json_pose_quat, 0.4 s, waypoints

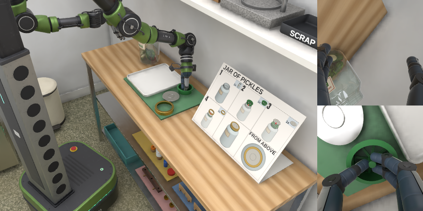R 514 -467 37, 0 0 -100, 75 66 0, 2, tips 0 -10 145, 12 9 146, -12 10 146. L 640 74 174, 71 -16 -69, 69 34 64, 126, tips 0 75 146, 12 -74 147, -12 -74 147. Base. Camera -541 -1151 934, 60 49 -63, 63 -78 -1
{"right": {"position": [0.514, -0.467, 0.037], "rotation": [0.002, -0.413, -0.911, 0.001], "gripper": 0.002, "thumb": [0.000, -0.010, 0.145], "index": [0.012, 0.009, 0.146], "middle": [-0.012, 0.010, 0.146]}, "left": {"position": [0.640, 0.074, 0.174], "rotation": [0.360, 0.551, 0.735, 0.163], "gripper": 0.126, "thumb": [0.000, 0.075, 0.146], "index": [0.012, -0.074, 0.147], "middle": [-0.012, -0.074, 0.147]}, "base": [0.000, 0.000, 0.000]}

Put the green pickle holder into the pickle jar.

{"right": {"position": [0.516, -0.463, 0.065], "rotation": [-0.001, -0.399, -0.917, 0.007], "gripper": 0.000, "thumb": [0.000, -0.003, 0.142], "index": [0.012, 0.004, 0.144], "middle": [-0.012, 0.004, 0.144]}, "left": {"thumb": [0.000, 0.075, 0.145], "middle": [-0.012, -0.074, 0.146]}}
